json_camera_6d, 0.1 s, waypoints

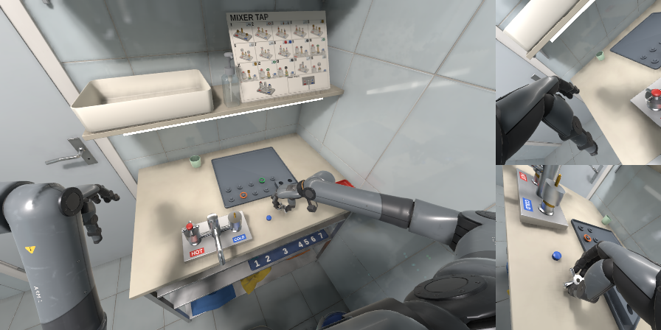R 145 178 766, -3 73 69, -90 -32 30, 25, tips 17 24 124, 25 64 125, 6 67 124, -14 43 56. L -368 131 461, 0 73 68, 26 65 -71, 96, tips 17 13 122, 29 -106 123, 6 -107 125, -18 -107 121. Base. Camera 681, 0 -73 -68
{"right": {"position": [0.145, 0.178, 0.766], "rotation": [-0.441, 0.605, -0.663, -0.897, -0.323, 0.301], "gripper": 0.025, "thumb": [0.017, 0.024, 0.124], "index": [0.025, 0.064, 0.125], "middle": [0.006, 0.067, 0.124], "ring": [-0.014, 0.043, 0.056]}, "left": {"position": [-0.368, 0.131, 0.461], "rotation": [0.964, -0.181, 0.192, 0.264, 0.654, -0.709], "gripper": 0.096, "thumb": [0.017, 0.013, 0.122], "index": [0.029, -0.106, 0.123], "middle": [0.006, -0.107, 0.125], "ring": [-0.018, -0.107, 0.121]}, "base": [0.000, 0.000, 0.000]}

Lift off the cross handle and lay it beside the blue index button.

{"right": {"position": [0.144, 0.181, 0.769], "rotation": [-0.440, 0.613, -0.657, -0.897, -0.328, 0.295], "gripper": 0.010, "thumb": [0.019, 0.041, 0.120], "index": [0.024, 0.056, 0.123], "middle": [0.006, 0.059, 0.121], "ring": [-0.013, 0.043, 0.056]}, "left": {"position": [-0.367, 0.131, 0.461], "rotation": [0.964, -0.180, 0.194, 0.265, 0.655, -0.707], "gripper": 0.096, "thumb": [0.017, 0.013, 0.122], "index": [0.029, -0.106, 0.123], "middle": [0.006, -0.107, 0.125], "ring": [-0.018, -0.107, 0.121]}, "base": [0.001, 0.000, 0.000]}
